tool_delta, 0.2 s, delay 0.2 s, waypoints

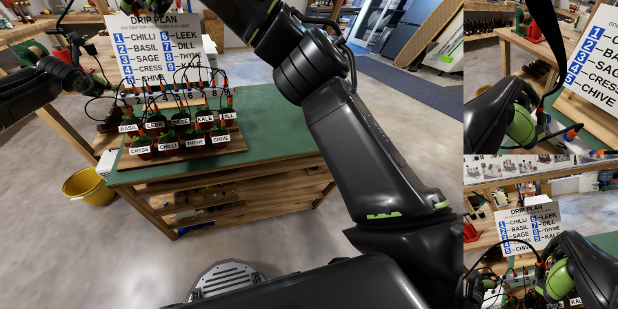R -228 48 487, -68 69 25, 24 -12 96, 2, tips 19 34 106, 18 57 108, 7 45 62, -10 43 56, -22 42 50. L -459 278 595, 32 67 67, 90 0 -43, 2, tips 17 -34 106, 19 -57 109, 7 -45 63, -10 -43 56, -22 -41 51. Base. Camera 493, 0 74 67, 100 0 0

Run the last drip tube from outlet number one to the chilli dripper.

R500501498501500499499t501507497i501492495m500499501r500500500l501499501 L500502500500500500498t500496498i501506497m500500502r500501501l501500500 B500501500
